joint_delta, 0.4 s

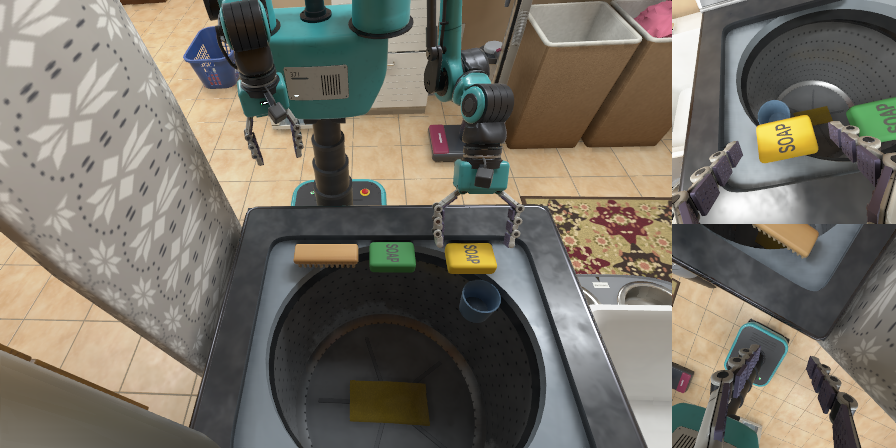R joints -17 31 149 0 90 0, 465 -45 138, 0 0 -100, 29 -96 0, 70. L joints 20 55 162 13 57 -24, 645 344 52, 58 0 -82, 0 -100 0, 116. Torso joints 341. Camera 1039 142 629, -61 -9 -79, -5 100 -7

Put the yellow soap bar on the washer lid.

L517339449511503480500
